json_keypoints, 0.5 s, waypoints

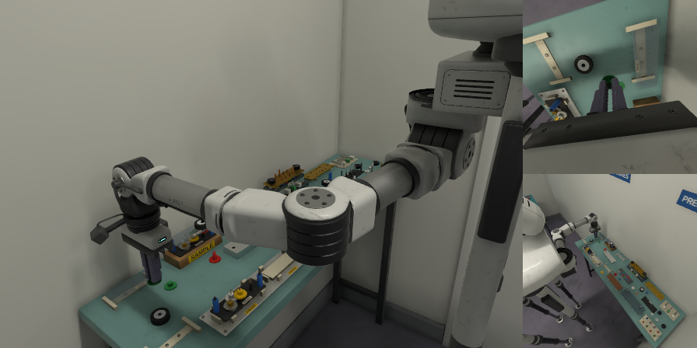R 667 408 870, 1 1 -100, 100 0 1, 9. Base. Camera 85 733 1347, 59 -71 -39, -78 -62 -5
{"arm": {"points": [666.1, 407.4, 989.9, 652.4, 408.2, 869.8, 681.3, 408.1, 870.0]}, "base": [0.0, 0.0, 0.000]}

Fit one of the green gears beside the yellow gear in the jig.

{"arm": {"points": [584.8, 347.5, 1035.2, 575.4, 347.7, 915.1, 595.4, 347.6, 915.2]}, "base": [-0.1, -0.2, 0.000]}
